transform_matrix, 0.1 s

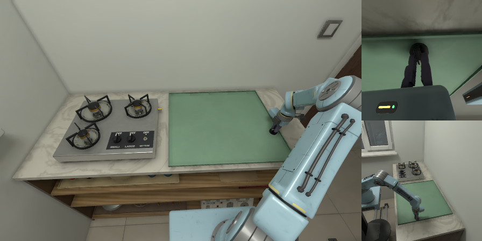R 535 -346 895, -1 0 -100, -98 -18 1, 11. Base. Camera 19 181 1542, 68 -4 -73, -5 -100 0
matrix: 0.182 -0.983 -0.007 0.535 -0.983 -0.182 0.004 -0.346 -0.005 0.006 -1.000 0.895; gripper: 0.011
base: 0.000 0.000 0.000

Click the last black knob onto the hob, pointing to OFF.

matrix: 0.181 -0.983 -0.006 0.536 -0.983 -0.181 0.004 -0.346 -0.005 0.006 -1.000 0.900; gripper: 0.000
